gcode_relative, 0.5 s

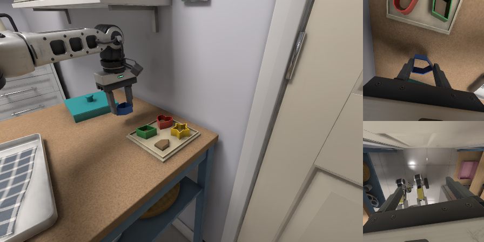R 354 -236 182, 0 0 -100, -2 -100 0, 110. L 493 459 60, 0 0 -100, -98 22 0, 50. Base. Head 28 31. Camera 119 42 326, 76 40 -52, 47 -88 0

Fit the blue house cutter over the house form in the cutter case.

T2 G91 G1 X-8.8 Y-33.9 Z3.5 A0.3 B-0.1 C-31.7 S43.9
